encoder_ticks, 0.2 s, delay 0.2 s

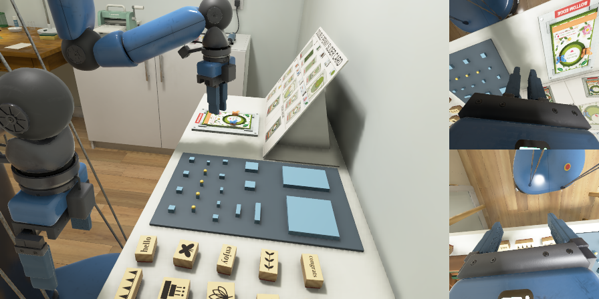R joints 0 -30 130 0 -105 0, 230 -216 869, -8 0 -100, 0 100 0, 94. L joints 2 -3 116 0 -111 -34, 415 225 910, 5 0 -100, 54 84 3, 19. Torso joints 741. Base. Camera 461 -508 1226, -3 86 -52, 100 6 4
2050,1705,3529,2048,855,2048,94,2067,2014,3372,2048,789,1658,19,741,0,0,2048

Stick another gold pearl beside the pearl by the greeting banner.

2050,1705,3529,2048,855,2047,94,1970,2013,3375,2049,784,1560,19,741,0,0,2048
